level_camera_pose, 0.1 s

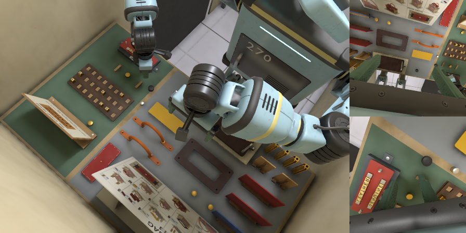R -29 1048 606, 1 100 -1, 8 -1 -100, 44. L 103 716 261, 0 100 0, -77 0 64, 110. Base. Camera 1115, 8 93 36, 100 -9 0
R493762402501600499508499400044 L526679315500600500423500564110 B500500500

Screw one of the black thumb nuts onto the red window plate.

R496762392500600499534499406044
